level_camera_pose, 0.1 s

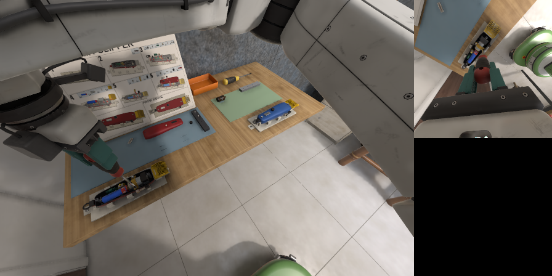R -211 247 126, -1 100 -3, 98 0 -20, 31. Base. Head -28 54. Camera 1304, 0 81 58, 100 0 0
R447562281499600497598500480031 B500500500 E500500

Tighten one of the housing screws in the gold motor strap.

R448562281498600498575500434021
